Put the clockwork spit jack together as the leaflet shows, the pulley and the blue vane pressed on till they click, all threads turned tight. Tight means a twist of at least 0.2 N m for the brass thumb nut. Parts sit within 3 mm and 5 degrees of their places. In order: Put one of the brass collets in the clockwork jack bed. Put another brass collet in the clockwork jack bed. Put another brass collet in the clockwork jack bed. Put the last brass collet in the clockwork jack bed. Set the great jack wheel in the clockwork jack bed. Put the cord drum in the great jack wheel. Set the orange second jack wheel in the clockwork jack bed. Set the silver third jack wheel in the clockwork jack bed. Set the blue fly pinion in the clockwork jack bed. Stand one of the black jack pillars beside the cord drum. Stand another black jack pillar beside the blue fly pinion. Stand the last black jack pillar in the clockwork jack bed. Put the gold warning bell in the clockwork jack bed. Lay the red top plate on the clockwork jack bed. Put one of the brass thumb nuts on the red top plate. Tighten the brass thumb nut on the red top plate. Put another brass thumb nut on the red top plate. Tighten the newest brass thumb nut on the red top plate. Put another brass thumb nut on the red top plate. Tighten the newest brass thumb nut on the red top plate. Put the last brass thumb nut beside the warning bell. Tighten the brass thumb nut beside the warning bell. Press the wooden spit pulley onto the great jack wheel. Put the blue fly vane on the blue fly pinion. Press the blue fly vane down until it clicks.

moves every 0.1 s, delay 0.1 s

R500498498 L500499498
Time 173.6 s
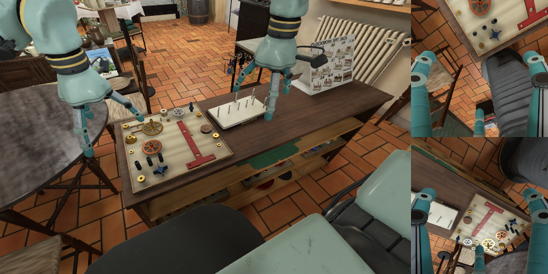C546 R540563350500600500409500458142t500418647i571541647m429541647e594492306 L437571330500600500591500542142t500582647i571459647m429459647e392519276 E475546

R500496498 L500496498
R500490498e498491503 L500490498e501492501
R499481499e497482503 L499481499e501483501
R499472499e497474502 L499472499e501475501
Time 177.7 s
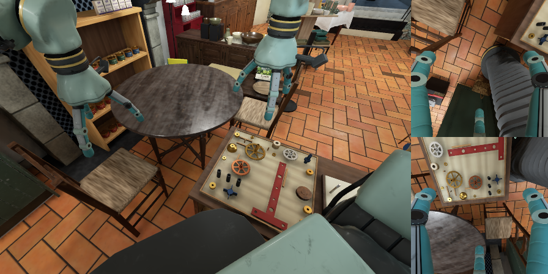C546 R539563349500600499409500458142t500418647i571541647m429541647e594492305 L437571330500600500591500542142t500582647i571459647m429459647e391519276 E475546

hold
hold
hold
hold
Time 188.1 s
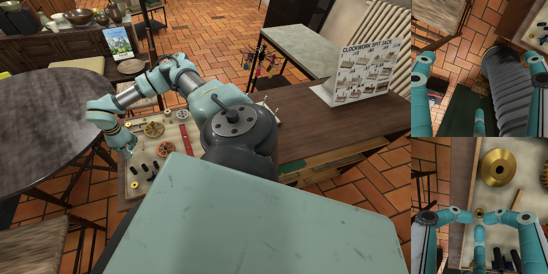C553 R417655348501600500600499495015t500481633i512507633m487507633e480572367 L385569258500600500534500594142t500582647i571459647m429459647e392517188 E429553

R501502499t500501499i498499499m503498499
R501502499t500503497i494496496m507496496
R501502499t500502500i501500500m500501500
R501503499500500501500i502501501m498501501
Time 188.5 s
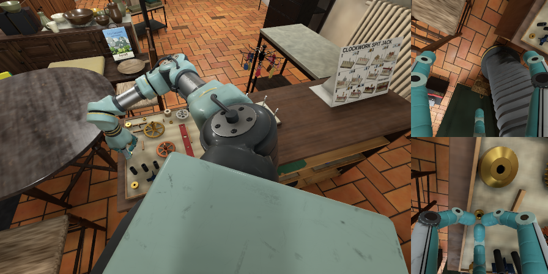C553 R417656348501600500600499495007t500485631i509505631m491505631e480572367 L385569258500600500534500594142t500582647i571459647m429459647e392517188 E429553

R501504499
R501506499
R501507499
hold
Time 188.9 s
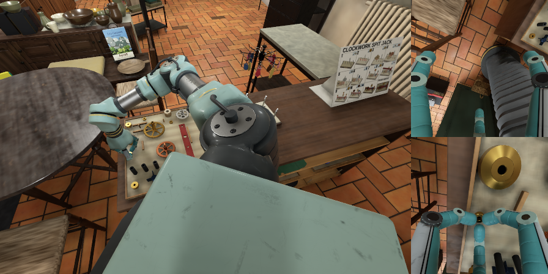C553 R417658348500600500600500495011t500486632i512507632m488507632e480574367 L385569258500600500534500594142t500582647i571459647m429459647e392517188 E429553

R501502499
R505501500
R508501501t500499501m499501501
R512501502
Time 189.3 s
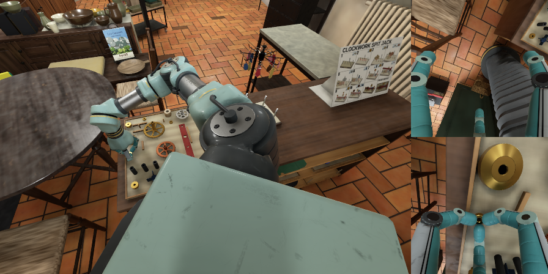C553 R417659348500600500600500495010t500487632i512507632m488506632e480574367 L385569258500600500534500594142t500582647i571459647m429459647e392517188 E429553

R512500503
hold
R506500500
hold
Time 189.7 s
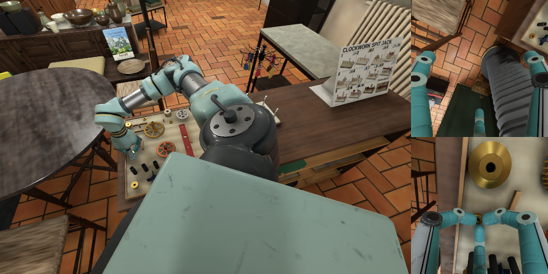C553 R420659349499600500600501495012t500487632i512507632m488507633e483574368 L385569258500600500534500594142t500582647i571459647m429459647e392517188 E429553

hold
Rt500498502
hold
Rt500496502i502501500m499501500
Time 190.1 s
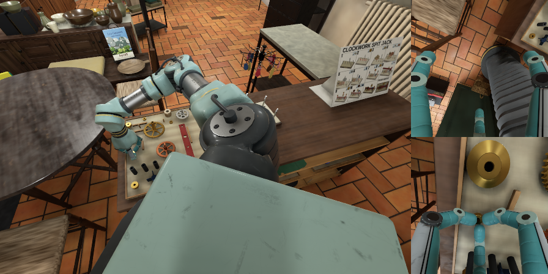C553 R420659349500600500600500495012t500487632i512507632m488507633e484574368 L385569258500600500534500594142t500582647i571459647m429459647e392517188 E429553

R502494499t500491502i506503500m495503500
R501486499t500490502i505503500
R499481499t500491502
R497481498500501500500t500499500
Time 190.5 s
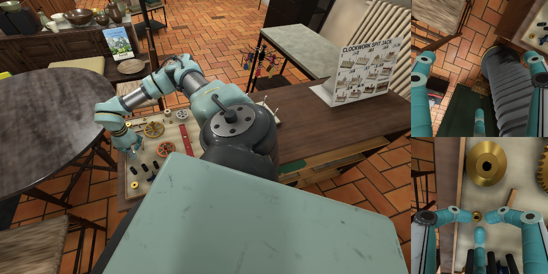C553 R421657349500600500600500495024t500478634i517509632m484510633e484573368 L385569258500600500534500594142t500582647i571459647m429459647e392517188 E429553

R498487498t500502499
Rt500503499
Rt500502499
hold
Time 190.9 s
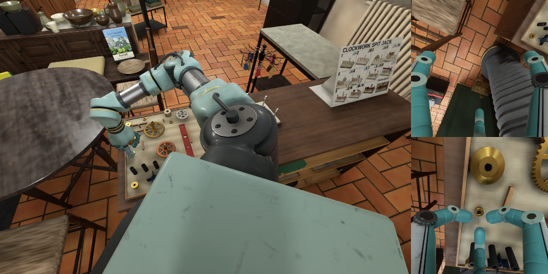C553 R420653349500600500600500494024t500479633i517510633m483510633e484571369 L385569258500600500534500594142t500582647i571459647m429459647e392517188 E429553

hold
R500506498
R500514498
R500519498
R501518499500500500500
R501512498
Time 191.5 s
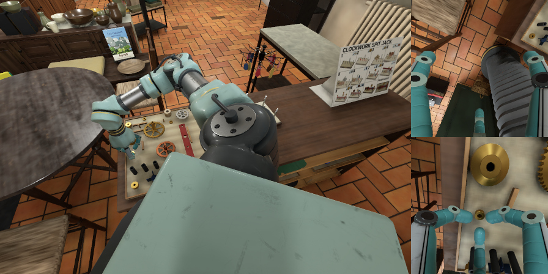C553 R420657349500600500600500494024t500479633i517510633m483510633e483573368 L385569258500600500534500594142t500582647i571459647m429459647e392517188 E429553

hold
hold
hold
Rt500499501
Rt500503501i496498500m504497500
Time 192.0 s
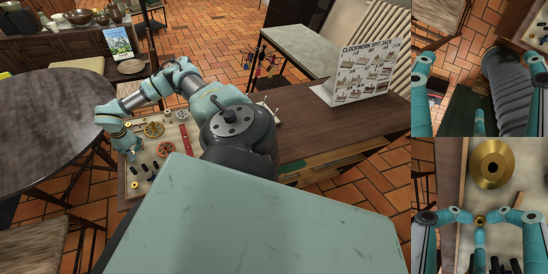C553 R419660349500600500600500494024t500480632i517510633m483510633e482575367 L385569258500600500534500594142t500582647i571459647m429459647e392517188 E429553

Rt500504501m505497500
Rt500504501i496498500
Rt500504501i496497500m505497500
R502500499t500504500i496497500m505497499
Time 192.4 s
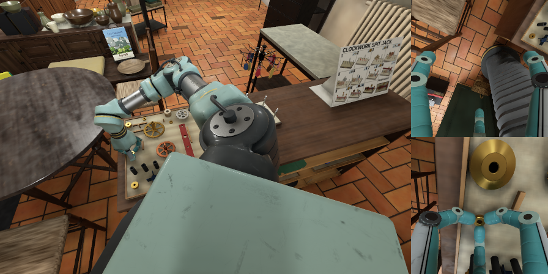C553 R419660349500600500600500494014t500485633i513508633m487507633e483575367 L385569258500600500534500594142t500582647i571459647m429459647e392517188 E429553

Rt500500499i498499498m503498498
Rt500502498i495498496m505497496
Rt500504496i493496494m507496494
R501497499
R501484499
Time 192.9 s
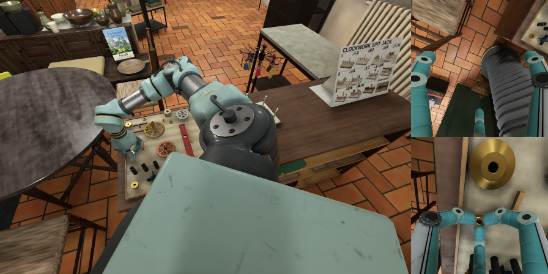C553 R420660349500600500600500494012t500485632i512507632m489507632e483575367 L385569258500600500534500594142t500582647i571459647m429459647e392517188 E429553

R501469499t500504498
R503456500i494496496
R508452501
R519458505
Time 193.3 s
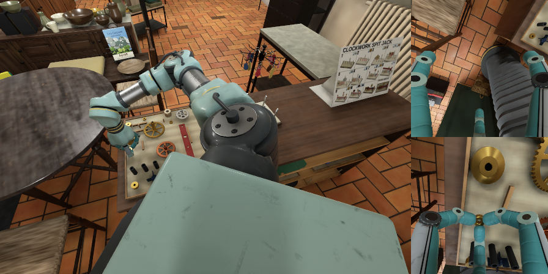C553 R420650349500600500600500494012t500485632i512507632m489507632e484571369 L385569258500600500534500594142t500582647i571459647m429459647e392517188 E429553

R530467510
R543479516
R552486519
R559491522t500504497m505497497
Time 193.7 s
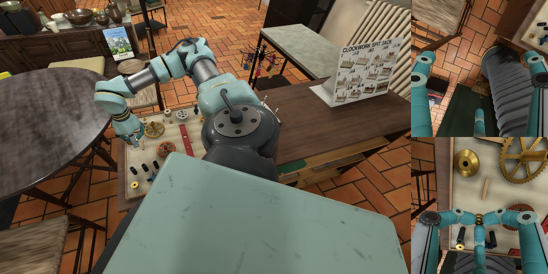C553 R431640353500600500600500494012t500485632i512507632m489506632e494563373 L385569258500600500534500594142t500582647i571459647m429459647e392517188 E429553

R563492523
R565492524
R566492523
R565492523
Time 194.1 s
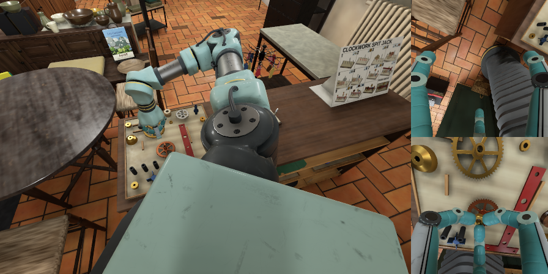C553 R452638361500600500600500494012t500485632i512507632m489506632e516559375 L385569258500600500534500594142t500582647i571459647m429459647e392517187 E429553

R565492524
R565492524
R566492524
R566492524500499499500
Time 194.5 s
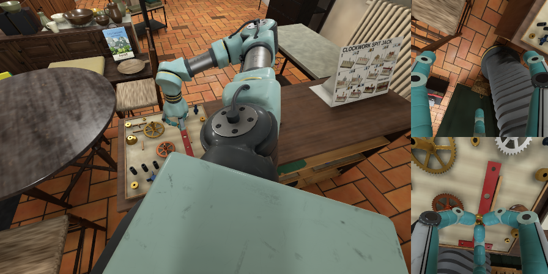C553 R475635369500600500600500494012t500485632i512507632m489506632e538552372 L385569258500600500534500594142t500582647i571459647m429459647e392517187 E429553

R566492524e553483477
R565492524e551485474
R564492524
R565492524
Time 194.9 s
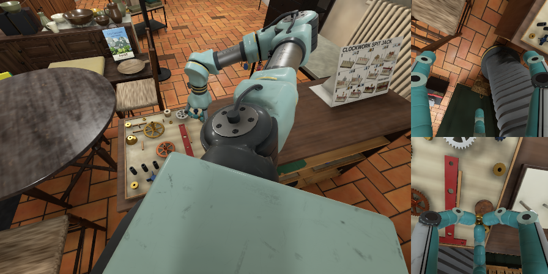C553 R497633378500600500600500495012t500485632i512507632m489506632e558546364 L385569258500600500534500594142t500582647i571459647m429459647e391517187 E429553

R565492524
R565492524
R563492522t500505496i495496496m504496497e527490476
R554495520
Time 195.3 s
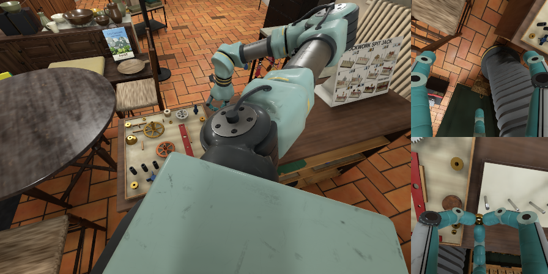C553 R520631387500600500600500495012t500485632i512507632m489506632e571540354 L385569258500600500534500594142t500582647i571459647m429459647e391517188 E429553

R544499516
R530509510
R519516506
R510514502
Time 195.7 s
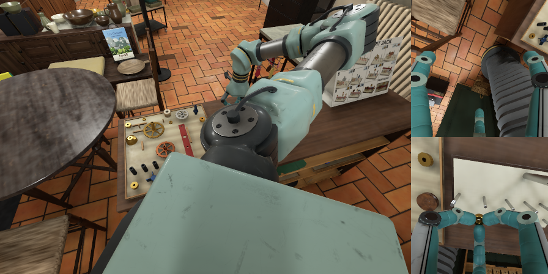C553 R534633392500600499600500495012t500485632i512507632m489506632e577538348 L384569258500600500534500594142t500582647i571459647m429459647e391517188 E429553

hold
hold
hold
R502507500
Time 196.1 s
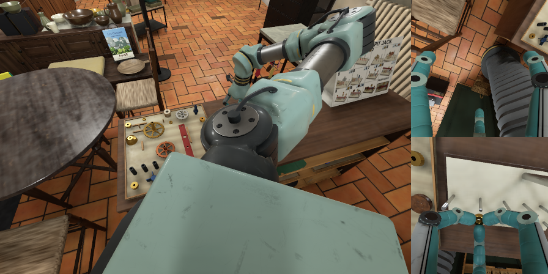C553 R536636393501600500600499495012t500485632i512507632m489506632e577540349 L384569258500600500534500594142t500582647i571459647m429459647e391517187 E429553

R503514501
R503518501
R502516500e497510504
R501517499e497511504
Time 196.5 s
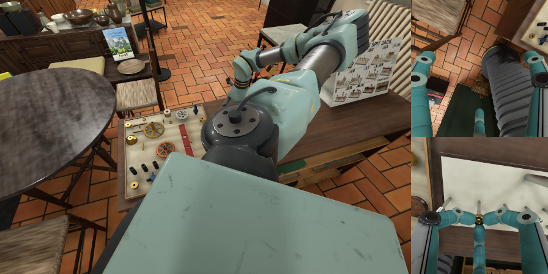C553 R537641393501600500600499495012t500485632i512507632m489506632e576541350 L384569258500600500534500594142t500582647i571459647m429459647e391517188 E429553

R500521498e495514506
R501527499
R500531499
R501528499i496495497m503496498
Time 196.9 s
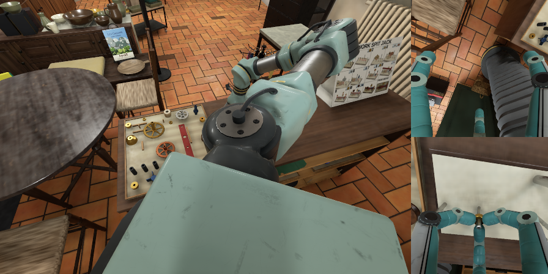C553 R537649393501600500600499495012t500485632i512507632m489506632e575546352 L384569258500600500534500594142t500582647i571459647m429459647e391517188 E429553

R500522499
R501512499
hold
hold
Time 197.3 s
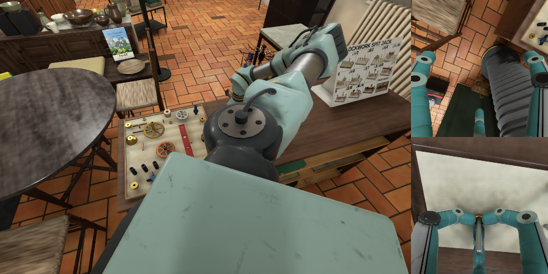C553 R537656393501600500600499495012t500485631i513506632m488506632e572549355 L384569258500600500534500594142t500582647i571459647m429459647e391517188 E429553

hold
hold
Rt500504498i496497498m503498499
Rt500501499i499499499m501499499
Rt500499500i501500500m499500500
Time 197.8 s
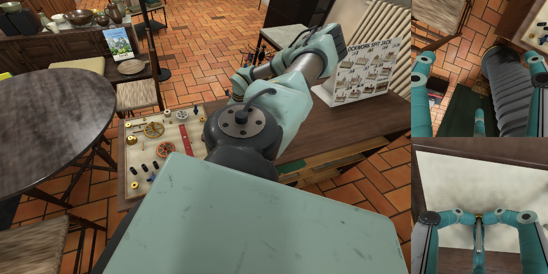C553 R537656393500600500600500495012t500485631i513506632m488506632e571549355 L384569258500600500534500594142t500582647i571459647m429459647e391517188 E429553

Rt500498500i502501500m498501500
Rt500496500i503502500m497502500
Rt500495500i504503500m496503500
Rt500494501i505504501m494504501
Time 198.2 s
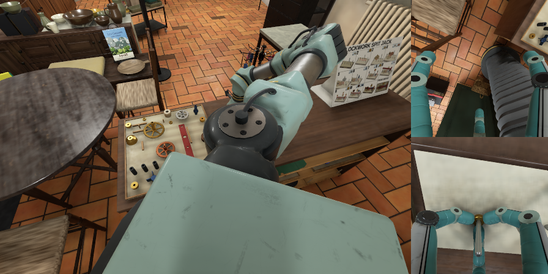C553 R537657393501600500600499495017t500482631i515507631m486507631e571550355 L384569258500600500534500594142t500582647i571459647m429459647e391517188 E429553

Rt500497501
Rt500499501
hold
R500496499m500501500
R500483499
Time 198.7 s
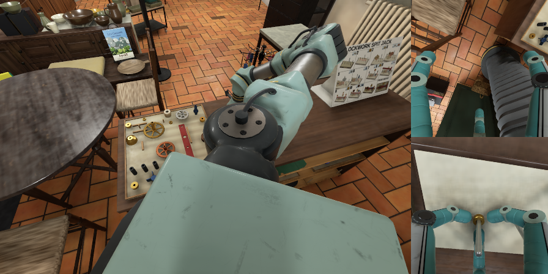C553 R537657393501600500600499495027t500478632i519510632m481510632e571550355 L384569258500600500534500594142t500582647i571459647m429459647e391517188 E429553

R501468499
R501455498e515482486
R500449497
R497453491
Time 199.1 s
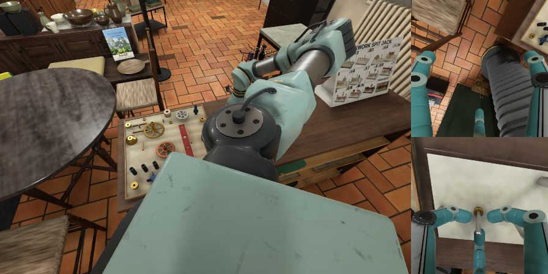C553 R537648393501600500600499495027t500478632i519510632m481511632e574546352 L384569258500600500534500594142t500582647i571459647m429459647e391517187 E429553

R493462483
R488479473
R484495465e504497495
R480508455e502504498
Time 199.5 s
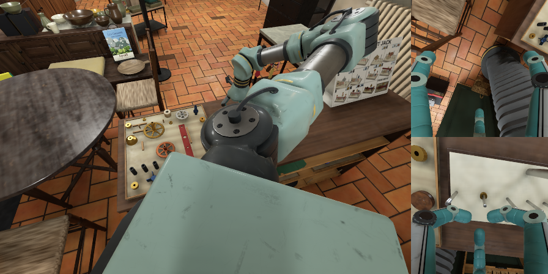C553 R534635389501600500600499495027t500478632i519510632m481511632e578539347 L384570258500600500534500594142t500582647i571459647m429459647e391517188 E429553

R476515447500499501500e501508500
R474518442e498509504
R473519440e493513509
R472519439e486517515
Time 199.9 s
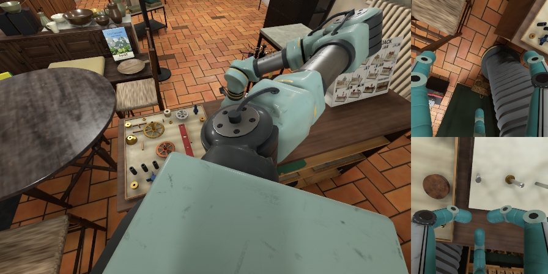C553 R527639372500600500600500496027t500478632i519510632m481511632e579540347 L384569258500600500534500594142t500582647i571459647m429459647e391517188 E429553

R472519440e482521519
R475517446
R480516455
R486517468
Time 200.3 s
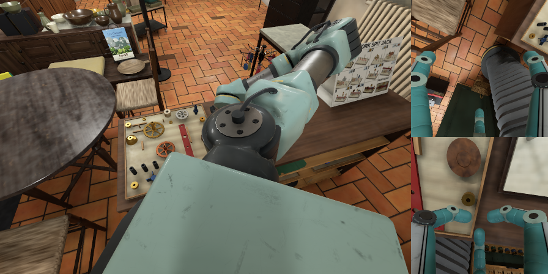C553 R517646352500600500600500496027t500478632i519510632m481511632e574547352 L384569258500600500534500594142t500582647i571459647m429459647e391517188 E429553

R491519479
R496515489
hold
hold
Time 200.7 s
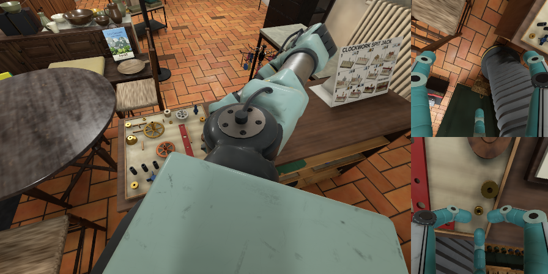C553 R513653343500600500600500496027t500478632i519510632m481511632e567551359 L385569258500600500534500594142t500582647i571459647m429459647e391517188 E429553

hold
hold
R501506499t500502499i498499499m502499499e489498508
R501514498t500504498i494497497m505497497e479498514
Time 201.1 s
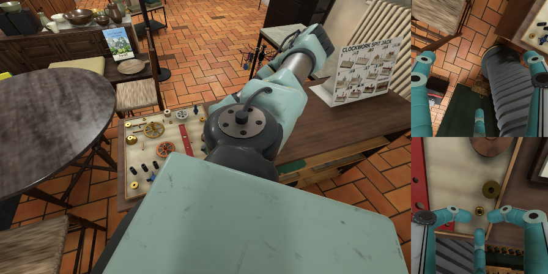C553 R512653343500600500600500496027t500478632i519510632m481511632e566552359 L385569258500600500534500594142t500582647i571459647m429459647e391517188 E429553

R501520498t500502499i498499499m502499499e474500517
R500519498t500504499i495498498m505497498e474502516
R501512499t500499501i502502502m498501502e482502510
hold
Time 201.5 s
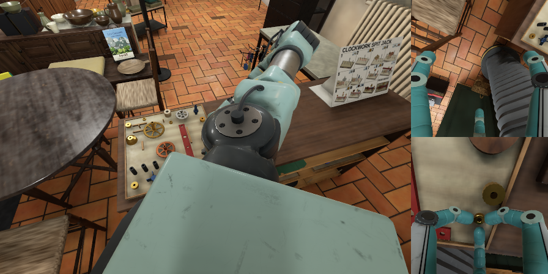C553 R513660343500600500600500496018t500482631i515508630m486508630e559552364 L385569258500600500534500594142t500582647i571459647m429459647e391517188 E429553

hold
Rt500499501
hold
Ri502501501
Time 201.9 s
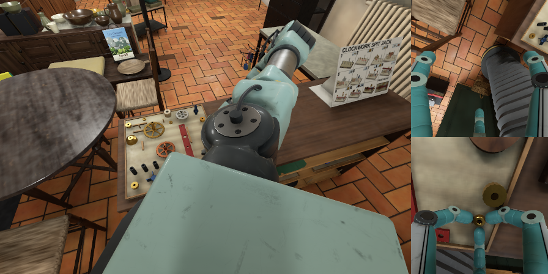C553 R513661343500600500600500496023t500480633i516509632m483510632e557552365 L385569258500600500534500594142t500582647i571459647m429459647e391517188 E429553

Ri502501502
Rt500505500i497498501m504498500
hold
Rt500505500i496498500m504498500
Rt500504500i496498500m504498500
Rt500499500i500501500m504497500
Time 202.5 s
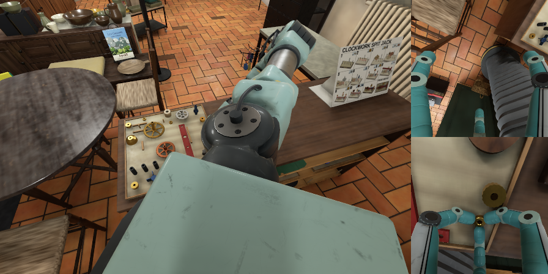C553 R513661343500600500600500496016t500484633i514508632m486508632e557552365 L385569258500600500534500594142t500582647i571459647m429459647e391517188 E429553

Rt500500499i498499499m501499499
Rt500502498i496498497m503498497
Rt500504497i494497496m504498496
R500493499i495497497m504498497
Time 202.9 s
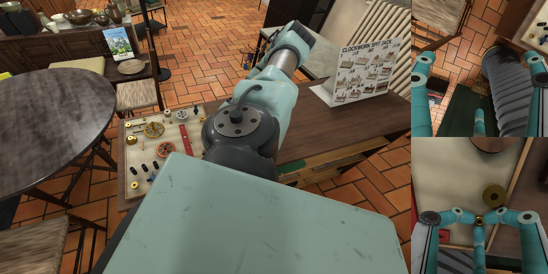C553 R513661343500600500600500496014t500484632i513507632m487507632e557552365 L385569258500600500534500594142t500582647i571459647m429459647e391517188 E429553

R500483498t500503498e508490496 Le500501502
R502475500e514484492
R504475503
R509478511
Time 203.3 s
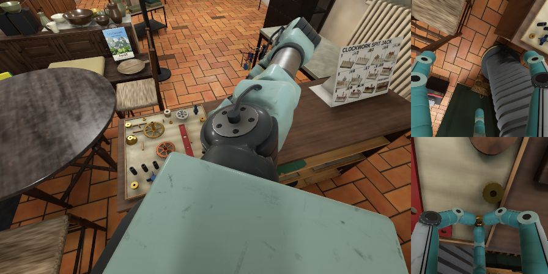C553 R513657343500600500600500496013t500485632i513507632m488507632e560549363 L385569258500600500534500594142t500582647i571459647m429459647e391517188 E429553

R514483520i495497497
R522484531500501500500
R528483540m504498498
R532481545500502500500e523474478
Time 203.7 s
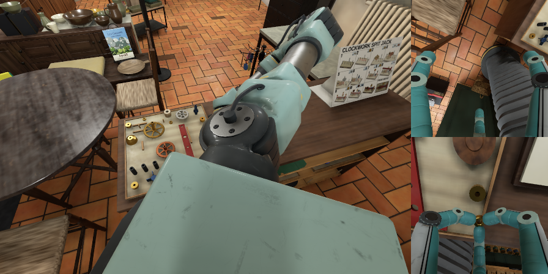C553 R517650349500600500600500496013t500485632i513507632m488507632e567542358 L385569258500600500534500594142t500582647i571459647m429459647e391517188 E429553

R534480548t500503498i495496496e518476480
R534479549500502500500m505498497e514479483
R534479549501502500500t500504498
R534479549
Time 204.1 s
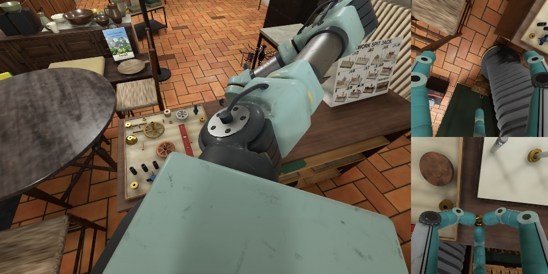C553 R528644366500600499600500494013t500485632i513507632m488507632e574533350 L384569258500600500534500594142t500582647i571459647m429459647e391517188 E429553

R534480549501502500500
R534480548i494496496e504497495
R533480547
R529483541500501500500m505497497
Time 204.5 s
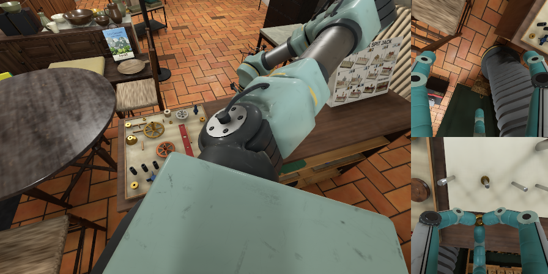C553 R540637383500600500600500491012t500485632i513506631m488507632e576529347 L384569258500600500534500594142t500582647i571459647m429459647e391517188 E429553

R524489534500501500500
R518499524
R512509516
R507513508
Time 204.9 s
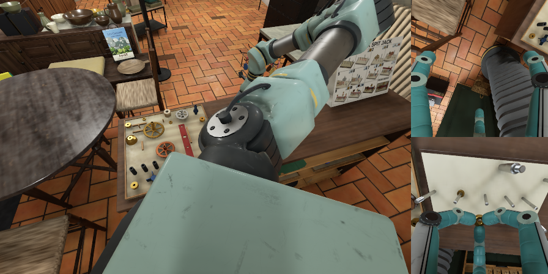C553 R549634396500600500599500490012t500485632i513506632m488507632e576530348 L384569258500600500534500594142t500582647i571459647m429459647e391517188 E429553

R503509504
hold
hold
hold
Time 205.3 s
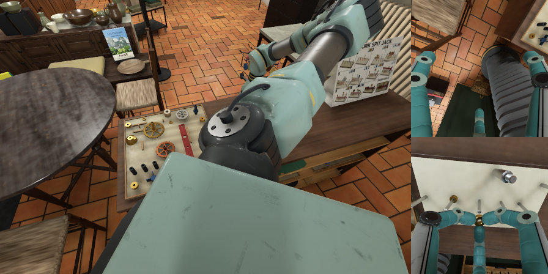C553 R551637398500600500599500490012t500485632i513506632m488507632e575533349 L384569258500600500534500594142t500582647i571459647m429459647e391517187 E429553

R501506498
R501513497
R500517497
R500515498
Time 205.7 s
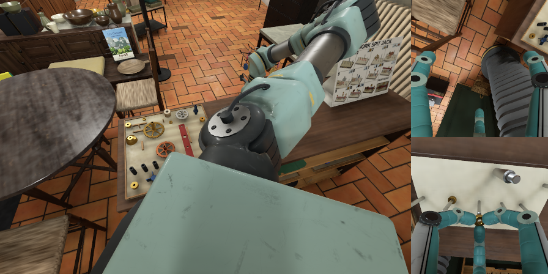C553 R551640398500600500599500490012t500485632i513506632m488507632e574534350 L384569258500600500534500594142t500582647i571459647m429459647e391517188 E429553

R501516499
R501520499e495515507
R500529498i495497499e493522510
R501534500e491523511
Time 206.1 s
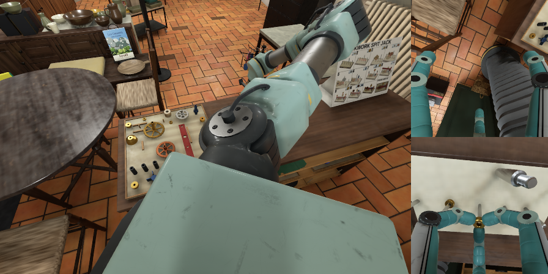C553 R551646399500600500599500490012t500485632i513506631m488506631e573537353 L384569258500600500534500594142t500582647i571459647m429459647e391517188 E429553

R500527499
R501519499i493497496
R500509498
R500503498
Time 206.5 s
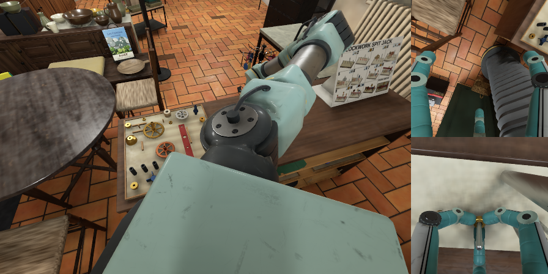C553 R551656398500600500599500490013t500485632i513506632m488506632e571544355 L384569258500600500534500594142t500582647i571459647m429459647e391517187 E429553

hold
hold
hold
hold
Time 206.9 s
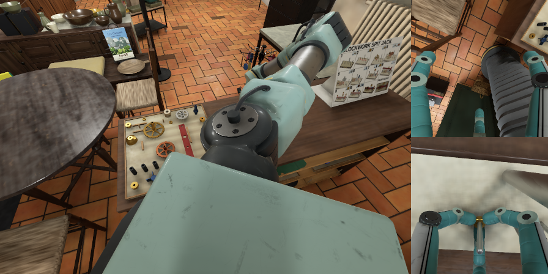C553 R551657398500600500599500490012t500485632i513507632m488506632e570545355 L384569258500600500534500594142t500582647i571459647m429459647e391517187 E429553

hold
R500499499
hold
hold
hold
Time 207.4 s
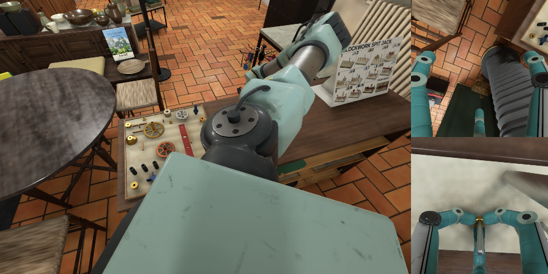C553 R551657398500600500599500490012t500485632i513507632m488507632e570545356 L384569258500600500534500594142t500582647i571459647m429459647e391517187 E429553

Rt500503499i495497497m504498498
Rt500501499i498499499m501499499
Rt500499500i501500500m499500500
Rt500498500i502501500m498501500
Rt500497500i503502500m497502500
